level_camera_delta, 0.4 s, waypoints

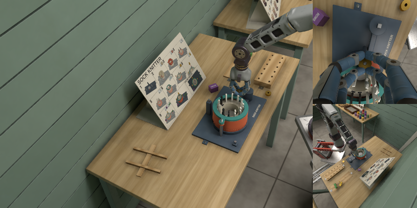R 271 1202 1193, 0 100 -1, 95 0 -32, 0, tips 19 -6 145, 18 6 145, -18 7 145, -18 -6 146. Camera 1335, -7 72 69, 99 10 0

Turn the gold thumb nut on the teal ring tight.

R500489500500455500517t499489502i500511502m500510502r500488501
